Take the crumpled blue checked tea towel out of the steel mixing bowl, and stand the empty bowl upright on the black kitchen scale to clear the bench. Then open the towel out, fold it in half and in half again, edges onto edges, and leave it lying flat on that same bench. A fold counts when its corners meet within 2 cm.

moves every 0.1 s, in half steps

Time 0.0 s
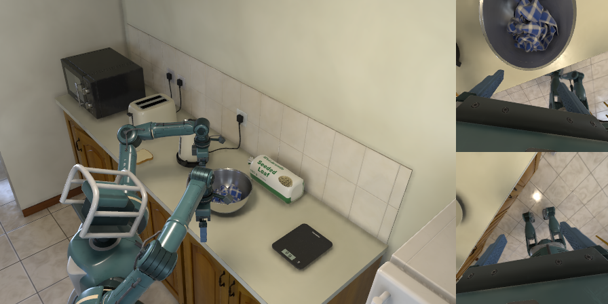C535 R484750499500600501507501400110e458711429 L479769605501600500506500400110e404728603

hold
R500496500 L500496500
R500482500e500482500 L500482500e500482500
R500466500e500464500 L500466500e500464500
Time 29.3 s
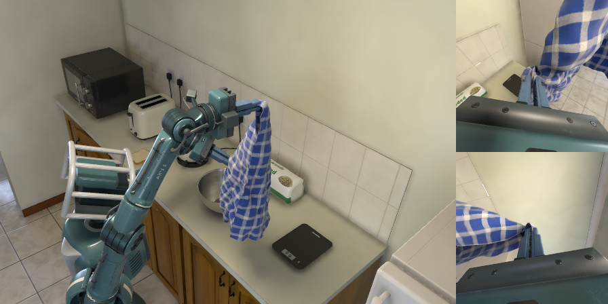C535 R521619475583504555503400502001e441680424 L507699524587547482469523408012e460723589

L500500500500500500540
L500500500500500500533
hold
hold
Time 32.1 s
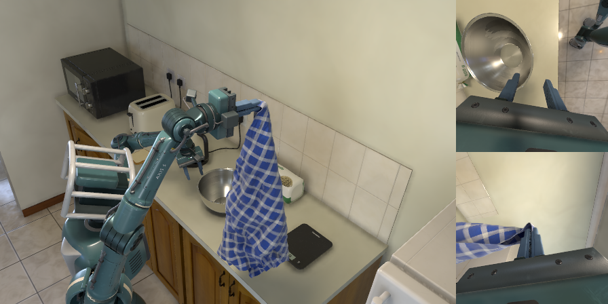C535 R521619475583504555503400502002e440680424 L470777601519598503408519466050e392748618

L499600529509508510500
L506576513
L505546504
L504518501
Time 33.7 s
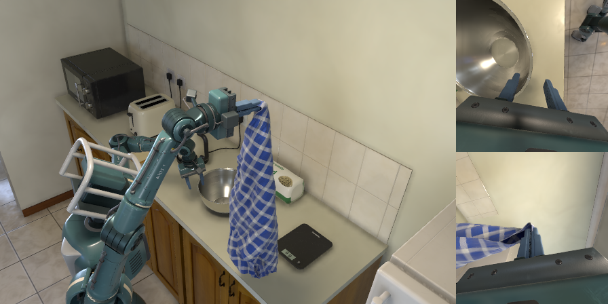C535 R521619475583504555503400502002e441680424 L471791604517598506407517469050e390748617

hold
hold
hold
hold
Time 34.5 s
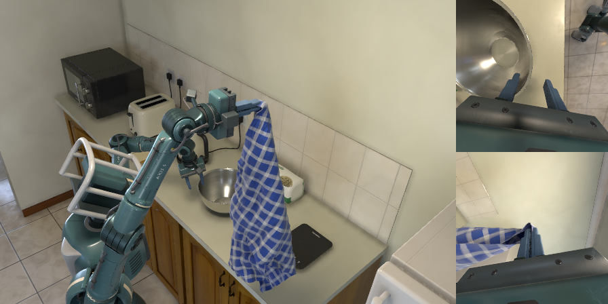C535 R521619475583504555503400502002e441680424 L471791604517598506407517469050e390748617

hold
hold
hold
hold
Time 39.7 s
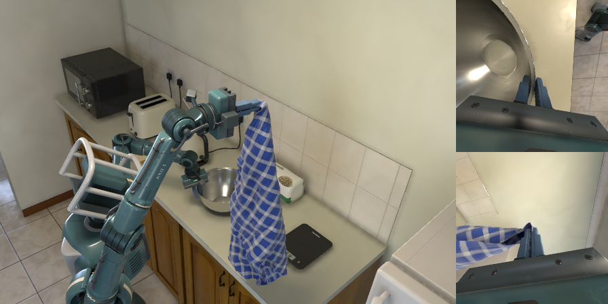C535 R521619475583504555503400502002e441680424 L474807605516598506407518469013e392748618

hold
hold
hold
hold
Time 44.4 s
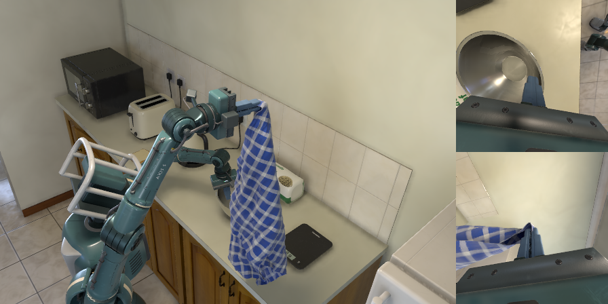C535 R521619475583504555503400502002e441680424 L507789582517598505405517475000e434757614

L500500500500500500540
L500500500500500500540
L500500500500500500540
L500500500500500500534
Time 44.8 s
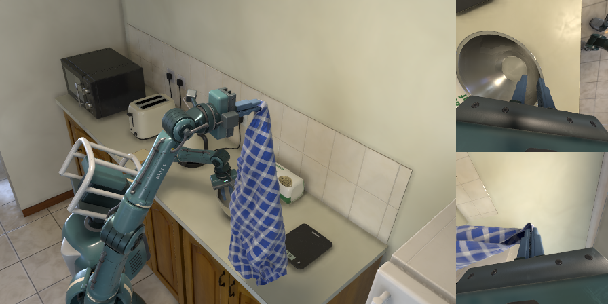C535 R521619475583504555503400502002e441680424 L507789582517598505405517475026e434757614

hold
hold
hold
hold
hold
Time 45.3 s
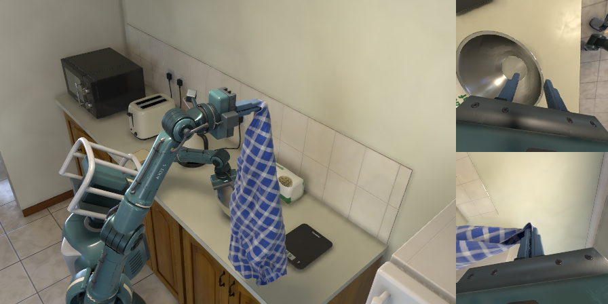C535 R521619475583504555503400502002e441680424 L507789582517598505405517475051e434757614

L495502502501496498500
L486504507503490495500
L477506511503486493500
L472508513503482490500
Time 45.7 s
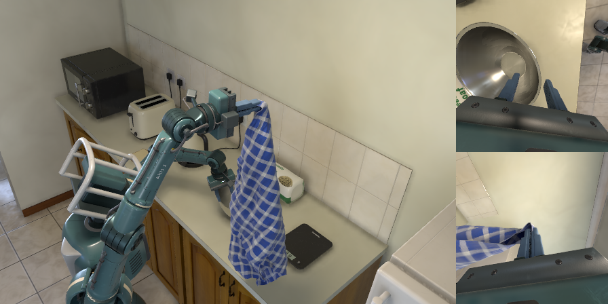C535 R521619475583504555503400502002e441680424 L504790584520598508408521468051e431757615

L468510516503480488500
L466510515503480488500
L473518516504482491500
L484532515503486493500
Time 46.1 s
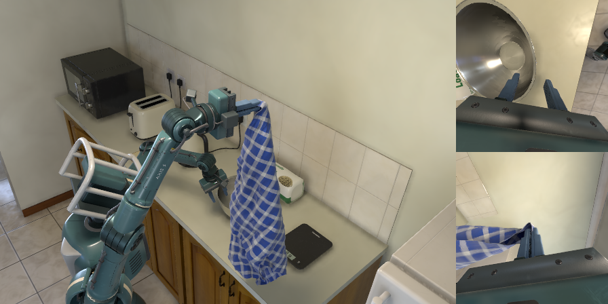C535 R521619475583504555503400502002e441680424 L498794587526596514415530457051e421756618

L498546513502492496500
L511554510
L514552509
L514548507500500500500
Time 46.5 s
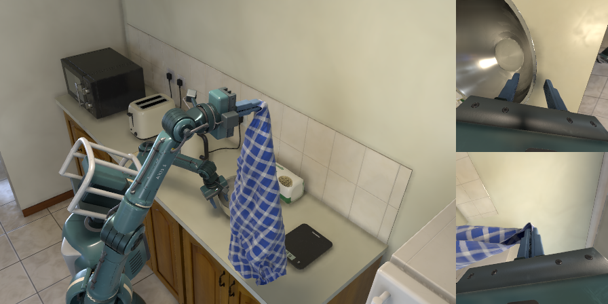C535 R521619475583504555503400502002e441680424 L499804589527595515416530455051e419757618

L509532504
L504516502
hold
hold
hold
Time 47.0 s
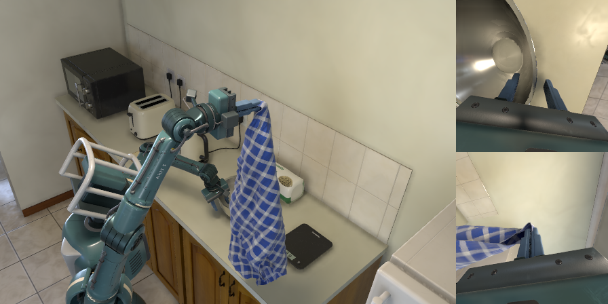C535 R521619475583504555503400502002e441680424 L500807590527595515416531455051e420758618

L500500500500500500460
L500500500500500500460
L500500500500500500460
L500500500500500500464
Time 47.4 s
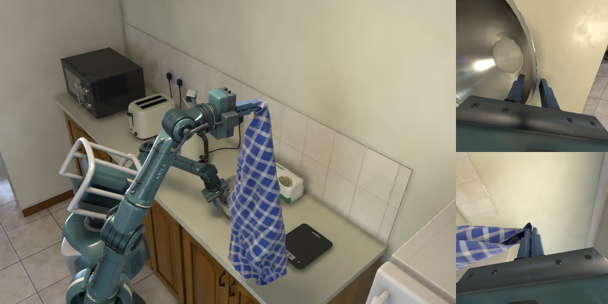C535 R521619475583504555503400502002e441680424 L500807590527595515416531455027e420758618

hold
hold
hold
hold
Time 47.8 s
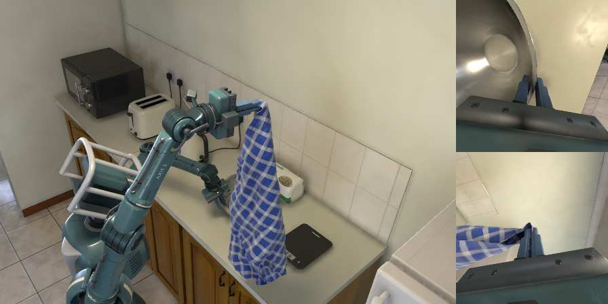C535 R521619475583504555503400502002e441680424 L500808590526596514416529454015e420758618

hold
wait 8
L500496500
L500494500
hold
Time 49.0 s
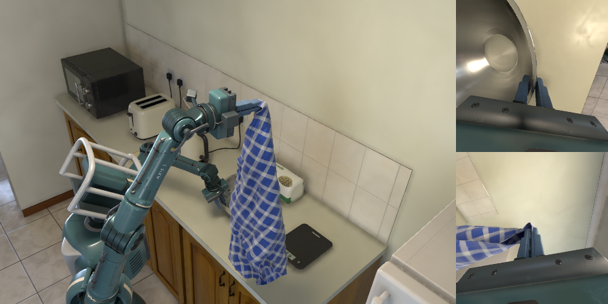C535 R521619475583504555503400502002e441680424 L500808590526596514416529454015e420758618

hold
hold
L502476501
L505454498
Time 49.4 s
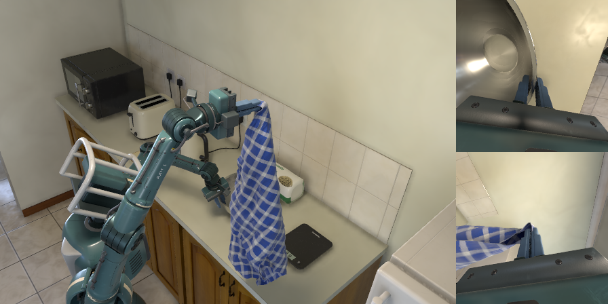C535 R521619475583504555503400502002e441680424 L500805590526596514416529454015e420758618

L519440487502502496500
L535442473502504496500
L555460460502508496500
L568482450502508496500
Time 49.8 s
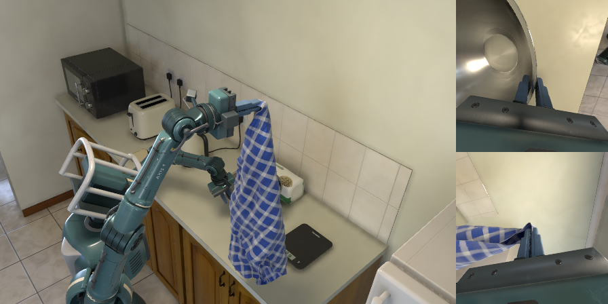C535 R521619475583504555503400502002e441680424 L509795583526596513414529457015e430759615

L575494445502510496500e579506469
L576496443502510496500
L575496445502510496500
L575498445500510496500
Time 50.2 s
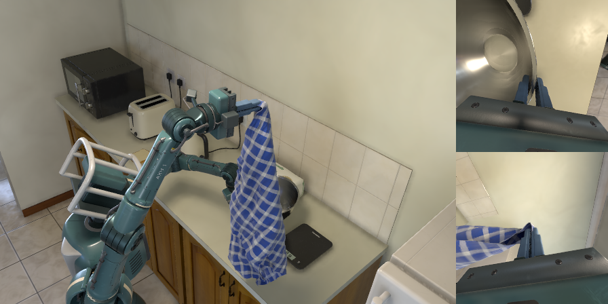C535 R521619475583504555503400502002e441680424 L524795572526596511411529464015e447760607

L575498445500510496500
L578496444503508495500
L576496443502508496500
L576498443500510496500
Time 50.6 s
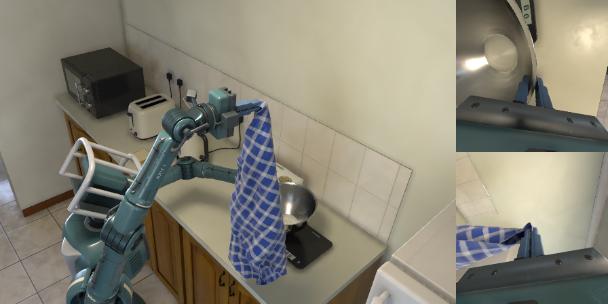C535 R521619475583504555503400502002e441680424 L540795560527596509409529469015e462761595

L575498445500510496500
L575496445503510495500
L574498447503508495500
L568502450500508496500
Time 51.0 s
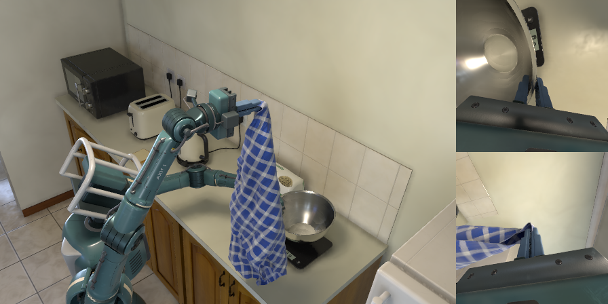C535 R521619475583504555503400502002e441680424 L556795549528596508407529476015e474759580

L547516467500506496500
L523524484
L507520499
L502506501
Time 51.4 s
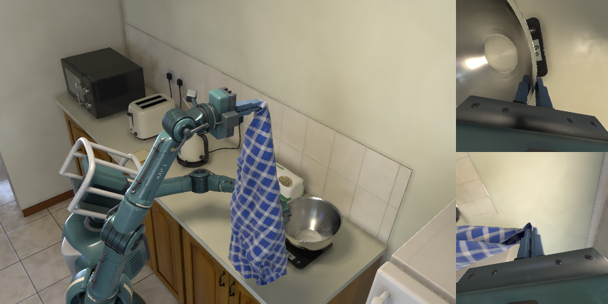C535 R521619475583504555503400502002e441680424 L560799545529596507407529477015e477760573

L500498500500500496500
hold
hold
L500496500502500496500
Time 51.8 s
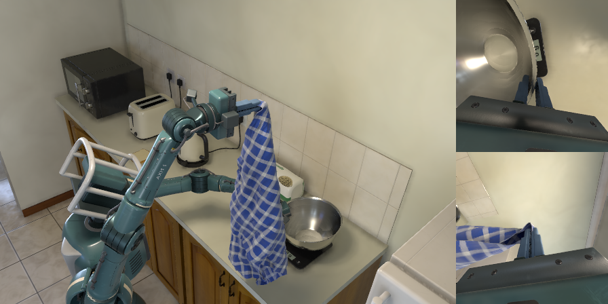C535 R521619475583504555503400502002e441680424 L560799545529595507407530477015e477760573

hold
hold
hold
L502498501500500496500
hold
